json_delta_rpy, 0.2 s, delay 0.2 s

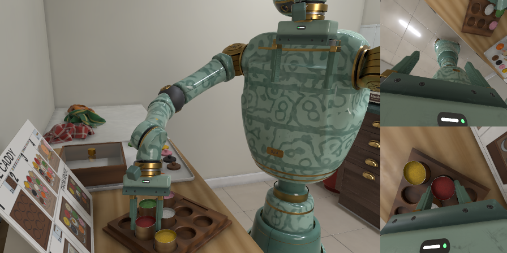R 616 -72 867, 24 23 -94, 70 -72 0, 49. L 358 152 1222, -1 -1 -100, 0 -100 1, 110. Base. Camera 988 446 1296, -68 -68 -27, -71 70 2

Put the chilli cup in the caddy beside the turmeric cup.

{"right": {"position": {"x": 0.0, "y": -0.5, "z": -1.4}, "grip": 0.36}}
